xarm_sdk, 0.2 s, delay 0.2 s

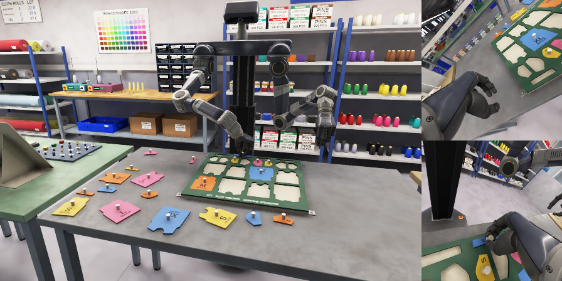R 365 69 38, -13 -4 -99, -74 67 7, 3, tips 15 37 124, 24 55 125, 6 56 125, -10 42 58, -22 41 53. L 342 420 118, 0 0 -100, -100 0 0, 21, tips 15 -28 125, 23 -65 125, 6 -65 125, -10 -41 66, -21 -39 60. Base. Camera 1535 224 513, -91 -25 -33, -26 97 -1
right.set_servo_cartesian([365.2, 69.4, 38.0, 176.2, -6.7, -132.0])
right.set_gripper_position(30)
right.move_thumb(14.9, 37.1, 124.4)
right.move_index(24.5, 55.3, 125.4)
right.move_middle(6.2, 55.6, 125.0)
right.move_ring(-9.8, 42.0, 58.2)
right.move_little(-21.5, 41.1, 52.9)
left.set_servo_cartesian([342.2, 420.2, 118.2, 179.9, 0.1, -89.9])
left.set_gripper_position(190)
left.move_thumb(15.0, -28.3, 124.5)
left.move_index(23.4, -64.9, 125.0)
left.move_middle(5.8, -64.7, 125.4)
left.move_ring(-9.6, -40.6, 65.8)
left.move_little(-21.3, -39.2, 59.5)
base.move(0.0, 0.0, 0.0)

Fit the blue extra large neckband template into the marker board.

right.set_servo_cartesian([366.7, 71.1, 33.9, 178.3, -3.4, -132.1])
right.set_gripper_position(0)
right.move_thumb(15.9, 44.1, 122.2)
right.move_index(23.2, 51.2, 124.2)
right.move_middle(6.0, 53.6, 123.8)
right.move_ring(-9.9, 41.7, 58.4)
right.move_little(-21.2, 41.2, 52.9)
left.set_servo_cartesian([342.5, 420.3, 118.0, 179.9, 0.1, -89.9])
left.set_gripper_position(185)
left.move_thumb(15.0, -28.8, 124.0)
left.move_index(23.4, -64.1, 125.0)
left.move_middle(5.8, -64.1, 125.0)
left.move_ring(-9.6, -40.6, 65.6)
left.move_little(-20.8, -39.1, 59.2)
base.move(0.0, -0.1, 0.0)
